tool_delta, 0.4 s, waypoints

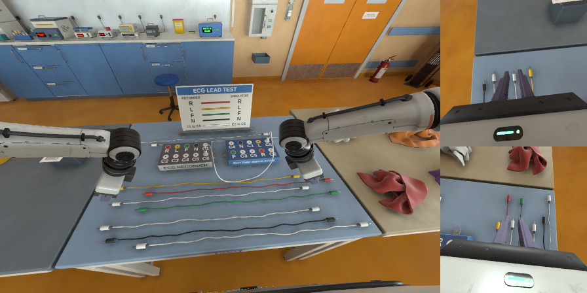R 325 447 286, 58 82 6, 6 4 -100, 24. L -364 446 224, -58 81 -5, -13 -3 99, 24. Base. Head -4 46. Camera 535, 0 72 70, 100 0 0

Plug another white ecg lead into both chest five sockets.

R459503560499510494500 L460497561501509506500 B500500500
